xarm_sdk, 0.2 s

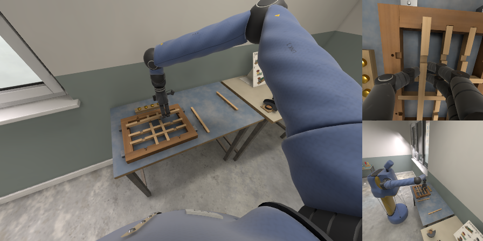R 733 56 72, -3 -2 -100, -95 -31 3, 9, tips 0 -16 176, 15 16 178, -15 16 178. Base. Head -5 47. Camera 137 -10 644, 67 -6 -74, -8 -100 0
arm.set_servo_cartesian([733.0, 56.0, 72.1, 178.0, -0.5, -71.6])
arm.set_gripper_position(52)
arm.move_thumb(0.0, -15.8, 176.0)
arm.move_index(15.2, 16.1, 177.7)
arm.move_middle(-15.2, 16.0, 178.1)
base.move(0.0, 0.0, 0.0)
head.move(-4.9, 47.2)

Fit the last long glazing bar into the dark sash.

arm.set_servo_cartesian([733.0, 56.0, 67.0, 178.0, -0.5, -71.1])
arm.set_gripper_position(0)
arm.move_thumb(0.0, 12.3, 161.9)
arm.move_index(15.2, -7.8, 166.8)
arm.move_middle(-15.2, -8.9, 167.1)
